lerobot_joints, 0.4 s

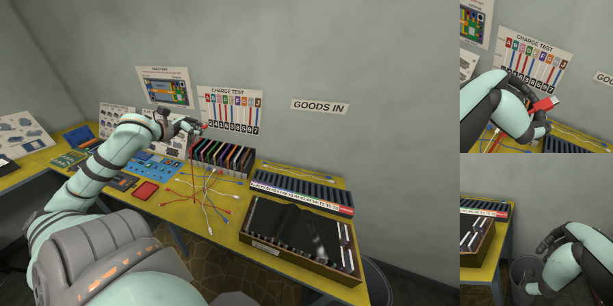R joints -6 51 12 129 91 -77 59, 377 -288 1015, 2 57 -82, 100 -4 0, 14, tips 14 21 91, 14 58 91, 6 37 62. L joints -28 58 58 138 85 -69 114, 348 441 1221, 73 -53 -43, -59 -81 0, 5, tips 14 -26 90, 15 -50 92, 5 -38 53. Torso joints 319. Base. Head 44 35. Camera 83 61 1463, 56 57 -60, 69 -72 -4
{"right_j1.pos": -5.5, "right_j2.pos": 50.5, "right_j3.pos": 12.2, "right_j4.pos": 128.6, "right_j5.pos": 90.6, "right_j6.pos": -77.4, "right_j7.pos": 58.6, "right_grip.pos": 17, "right_thumb_x.pos": 14.2, "right_thumb_y.pos": 20.8, "right_thumb_z.pos": 90.7, "right_index_x.pos": 14.1, "right_index_y.pos": 57.9, "right_index_z.pos": 91.4, "right_middle_x.pos": 5.6, "right_middle_y.pos": 36.6, "right_middle_z.pos": 62.3, "left_j1.pos": -28.1, "left_j2.pos": 58.2, "left_j3.pos": 58.2, "left_j4.pos": 138.1, "left_j5.pos": 85.0, "left_j6.pos": -68.8, "left_j7.pos": 113.9, "left_grip.pos": 6, "left_thumb_x.pos": 14.4, "left_thumb_y.pos": -26.2, "left_thumb_z.pos": 90.4, "left_index_x.pos": 15.0, "left_index_y.pos": -50.4, "left_index_z.pos": 91.8, "left_middle_x.pos": 5.2, "left_middle_y.pos": -37.7, "left_middle_z.pos": 52.8, "t1.pos": 318.8, "forward.pos": 0.0, "left.pos": 0.0, "turn_left.pos": 0.0, "pan.pos": 43.6, "tilt.pos": 34.9}

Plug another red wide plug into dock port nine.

{"right_j1.pos": -5.4, "right_j2.pos": 50.7, "right_j3.pos": 12.3, "right_j4.pos": 128.6, "right_j5.pos": 90.7, "right_j6.pos": -77.4, "right_j7.pos": 58.8, "right_grip.pos": 17, "right_thumb_x.pos": 14.2, "right_thumb_y.pos": 20.8, "right_thumb_z.pos": 90.8, "right_index_x.pos": 14.2, "right_index_y.pos": 58.4, "right_index_z.pos": 91.6, "right_middle_x.pos": 5.6, "right_middle_y.pos": 36.6, "right_middle_z.pos": 62.4, "left_j1.pos": -34.1, "left_j2.pos": 46.4, "left_j3.pos": 67.3, "left_j4.pos": 137.1, "left_j5.pos": 89.7, "left_j6.pos": -70.0, "left_j7.pos": 104.0, "left_grip.pos": 0, "left_thumb_x.pos": 16.6, "left_thumb_y.pos": -43.3, "left_thumb_z.pos": 81.0, "left_index_x.pos": 18.3, "left_index_y.pos": -33.8, "left_index_z.pos": 81.5, "left_middle_x.pos": 5.2, "left_middle_y.pos": -37.7, "left_middle_z.pos": 52.7, "t1.pos": 317.9, "forward.pos": 0.2, "left.pos": 0.1, "turn_left.pos": 0.0, "pan.pos": 43.6, "tilt.pos": 34.9}
